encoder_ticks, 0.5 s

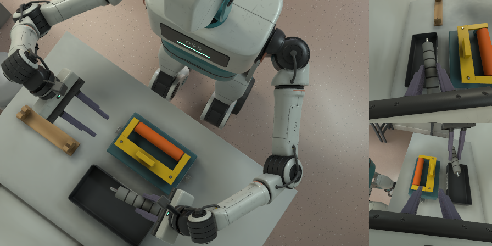R joints 74 44 -33 102 -74 100 -22, 449 -135 216, 9 64 -76, 99 -14 0, 46. L joints 77 26 -47 74 -91 92 -47, 584 73 138, 12 -59 -79, -99 -4 -13, 33. Torso joints 242. Base. Camera 498 146 1295, -15 -7 -99, -46 89 1
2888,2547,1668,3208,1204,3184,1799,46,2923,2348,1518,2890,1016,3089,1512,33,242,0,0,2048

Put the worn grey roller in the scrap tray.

2889,2547,1669,3206,1205,3186,1799,46,2941,2194,1457,2685,961,3013,1450,0,242,0,0,2048
